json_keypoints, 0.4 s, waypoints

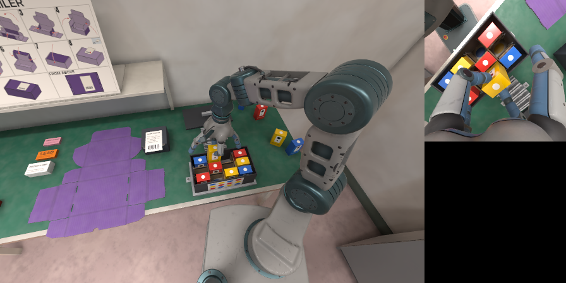R 376 199 155, -13 7 -99, 95 31 -10, 27, tips 0 -23 156, 98 0 155, 0 23 157, -98 0 156. Base. Head 6 56. Camera 11 171 742, 56 6 -83, 11 -99 0
{"arm": {"points": [390.9, 190.3, 273.3, 353.2, 191.9, 156.9, 398.1, 206.4, 152.2], "thumb": [0.0, -23.2, 156.3], "index": [97.8, 0.0, 155.4], "middle": [0.0, 23.3, 156.6], "ring": [-97.5, 0.0, 155.9]}, "base": [0.0, 0.0, 0.000], "head": [0.113, 0.976]}

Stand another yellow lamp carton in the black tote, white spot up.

{"arm": {"points": [380.3, 195.2, 258.1, 357.6, 195.7, 139.1, 388.5, 205.5, 137.7], "thumb": [0.0, -13.8, 151.5], "index": [98.3, 0.0, 155.1], "middle": [0.0, 7.9, 148.6], "ring": [-97.2, 0.0, 156.0]}, "base": [0.0, 0.1, 0.000]}
